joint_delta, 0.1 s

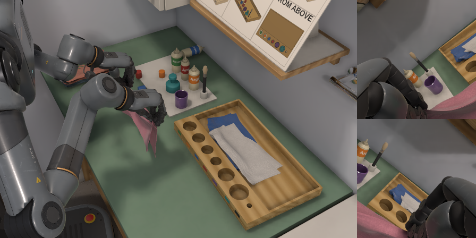R joints 4 50 -55 139 -13 -69 62, 415 -83 183, 20 5 -98, 95 22 21, 0, tips 16 43 123, 24 49 125, 6 49 124, -13 47 121. L joints -9 29 -58 135 -39 -89 68, 374 94 181, 20 6 -98, -95 -22 -21, 0, tips 17 -38 123, 24 -50 125, 6 -49 123, -13 -47 121. Torso joints 743. Camera 261 -930 991, 19 70 -69, 96 -27 -1

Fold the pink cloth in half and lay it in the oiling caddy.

R494528538499524538500501t506534481i498478489m500490495r500500500 L537461497468496488492500t505464481i498521490m500508496r500500500
